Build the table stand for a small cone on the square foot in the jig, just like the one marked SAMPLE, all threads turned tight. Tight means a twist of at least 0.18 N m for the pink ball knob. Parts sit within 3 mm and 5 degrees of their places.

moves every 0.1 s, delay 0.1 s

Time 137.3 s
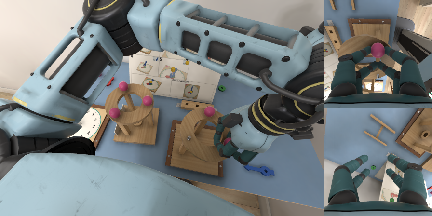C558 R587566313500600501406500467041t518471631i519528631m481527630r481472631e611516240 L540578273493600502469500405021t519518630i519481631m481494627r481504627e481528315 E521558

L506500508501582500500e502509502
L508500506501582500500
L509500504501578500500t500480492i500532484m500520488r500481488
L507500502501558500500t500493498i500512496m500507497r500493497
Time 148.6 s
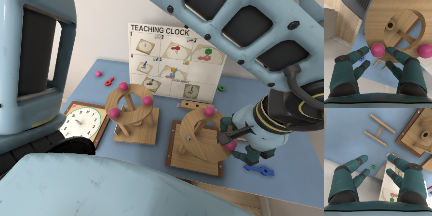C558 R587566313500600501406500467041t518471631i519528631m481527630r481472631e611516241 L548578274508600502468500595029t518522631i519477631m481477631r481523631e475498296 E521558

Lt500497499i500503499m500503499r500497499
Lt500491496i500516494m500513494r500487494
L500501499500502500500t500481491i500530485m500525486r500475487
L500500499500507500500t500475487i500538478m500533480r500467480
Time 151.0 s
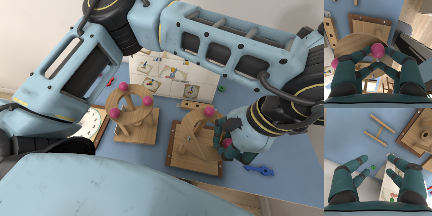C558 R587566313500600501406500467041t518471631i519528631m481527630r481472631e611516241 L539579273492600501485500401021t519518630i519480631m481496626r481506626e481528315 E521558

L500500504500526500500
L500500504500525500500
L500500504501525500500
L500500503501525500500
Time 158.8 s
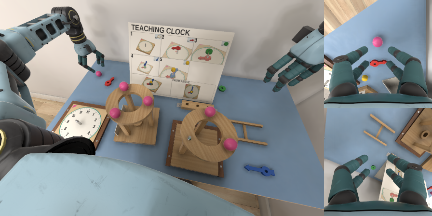C559 R587566313500600501406500467041t518471631i519528631m481527630r481472631e611516240 L415610384507600495563499578042t519529631i519471631m481471631r481528631e403548311 E521558

L502510498t500498500i500503500m500502500r500498500
L503521497500500501500t500492498i500512498m500511498r500489498
L503528497t500497500i500504500m500503500r500496500
L502529497t500491498i500513497m500513497r500487497
L500526498t500502501i500496501m500497501r500504501
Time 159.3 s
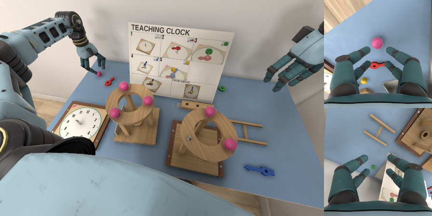C559 R587566313500600501406500467041t518471631i519528631m481527630r481472631e612516240 L416615384506600495563500578030t519524630i519478630m481477630r481522630e403549311 E521558

L500524498i500496501
L500517499
hold
hold
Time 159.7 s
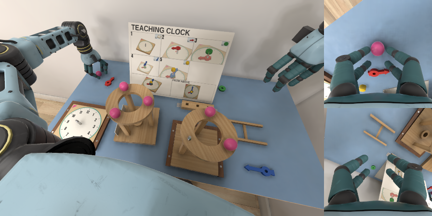C559 R587566313500600501406500467041t518471631i519528631m481527630r481472631e612516240 L416623384506600495563500578033t519525631i519476631m481475631r481525631e404552312 E521558

hold
hold
Lt500494500i500506500m500505500r500494500
L500498499t500488500i500512500m500511500r500488500
Lt500488500i500512500m500511500
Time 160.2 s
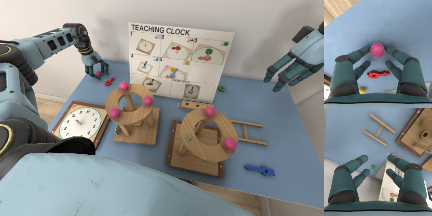C559 R587566313500600501406500467041t518471631i519528631m481527630r481472631e611516240 L416624384506600495563500578033t519525631i519475631m481475631r481525631e404552312 E521558

Lt500499500i500501500m500507500r500496500
Lt500497498i500506497m500501499r500499499
Lt500494496i500512495m500504497r500495497
Lt500492497i500514495m500505497r500493497
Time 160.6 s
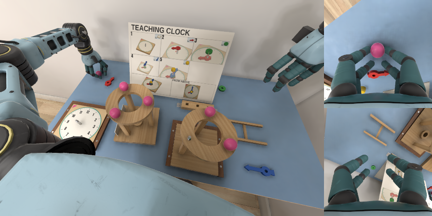C559 R587566313500600501406500467041t518471631i519528631m481527630r481472631e611516240 L416624384506600495563500578025t519520632i519478632m481484631r481516631e404552312 E521558

Lt500491497i500514495m500507497r500492497
hold
hold
Li500514496m500501500r500499500
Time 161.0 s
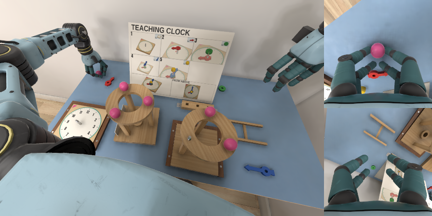C559 R587566313500600501406500467041t518471631i519528631m481527630r481472631e611516240 L416624384506600495563500578023t519519631i519480631m481490628r481509628e404552312 E521558

hold
hold
hold
hold
L501485498t500489497i500518494m500504499r500496499
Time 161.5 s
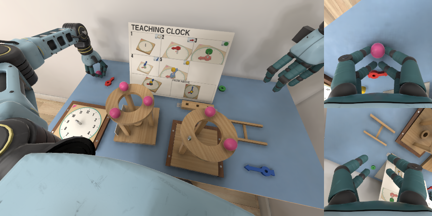C559 R587566313500600501406500467041t518471631i519528631m481527630r481472631e612516240 L416624384506600495563500578023t519519631i519480631m481491627r481508628e404552312 E521558

L502469497t500481492i500529486m500515492r500485492
L509450494500499500500t500473487i500539477m500524485r500476484
L516438489500497500500
L527434483500495500500i500540476m500522486r500478485
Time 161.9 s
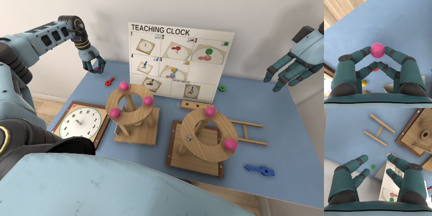C559 R587566313500600500406500467041t518471631i519528631m481527630r481472631e612516240 L417615383506600495562500578021t519518630i519480631m481494626r481505626e403550311 E521558

L535435477500492500500
L542440472500490500500e491483490
L547445468499488500500e493487492
L551450464499487500500e495488493
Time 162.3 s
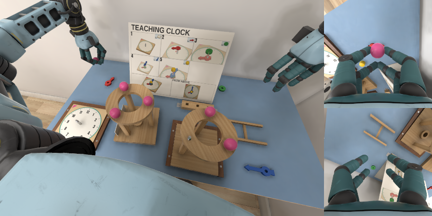C559 R587566313500600500406500467041t518471631i519528631m481527630r481472631e611516240 L427596377506600497556499583021t519518630i519480631m481495626r481505626e398545307 E521558

L553454461499486500500
L555459458499485500500
L556462455499485500500
L557466453499485499500
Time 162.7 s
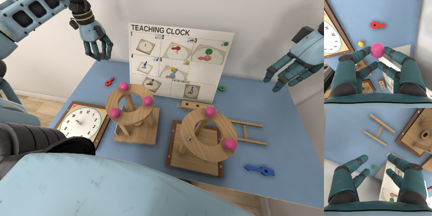C559 R587566313500600500406500467041t518471631i519528631m481527630r481472631e611516240 L443582365506600498543499590021t519518630i519480631m481495626r481505626e397542304 E521558

L557469452499484499500
L557472451498483499500
L558475450498483499500e514484511
L558477448498483499500
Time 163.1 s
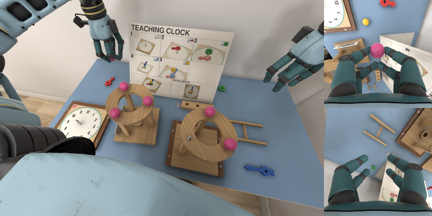C558 R587566313500600500406500467041t518471631i519528631m481527630r481472631e611516240 L460573351507600499527499596021t519518630i519480631m481495626r481505626e398540306 E521558

L558480447499483500500
L557482445499483499500
L557485444499483499500
L557487443499483499500
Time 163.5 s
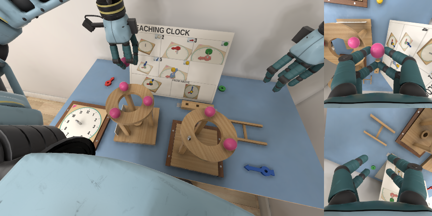C558 R587566313500600500406500467041t518471631i519528631m481527630r481472631e611516240 L477566336507600501509499600021t519518630i519480631m481495626r481505626e403534310 E521558

L556489442498484499500
L556492442498484499500e542473516
L555494441499485499500
L554497439499485499500t500475489i500541475
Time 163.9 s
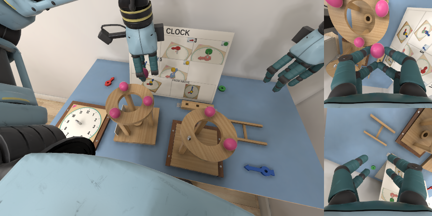C558 R587566313500600500406500467041t518471631i519528631m481527630r481472631e611516240 L494563318507600502492499600021t519518630i519480631m481495626r481505626e414527315 E521558

L553499438499485498500
L552502438499486498500
L550505437498487498500
L548510438498488499500
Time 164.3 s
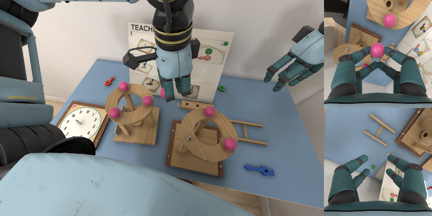C558 R587566313500600501406500467041t518471631i519528631m481527630r481472631e611516240 L510563301507600503477498597021t519518630i519480631m481495626r481505626e430518318 E521558

L544515439498490499500
L536519450499492499500
L526521462
L515517477499497498500
